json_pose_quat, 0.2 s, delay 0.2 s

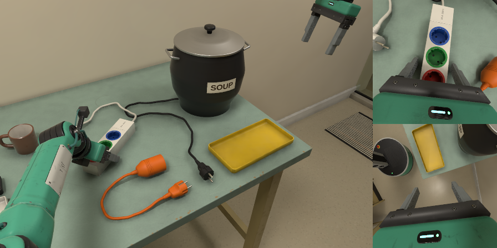R 607 -490 311, 4 25 -97, 98 -20 -1, 84. L 833 107 21, 34 -51 -79, -83 -55 0, 84. Camera 172 277 655, 63 -46 -63, -58 -82 1
{"right": {"position": [0.607, -0.490, 0.311], "rotation": [0.085, -0.767, -0.628, -0.098], "gripper": 0.084}, "left": {"position": [0.833, 0.107, 0.021], "rotation": [0.152, 0.833, -0.449, 0.286], "gripper": 0.084}}

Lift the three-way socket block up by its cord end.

{"left": {"position": [0.833, 0.107, 0.018], "rotation": [0.151, 0.833, -0.449, 0.286], "gripper": 0.044}}
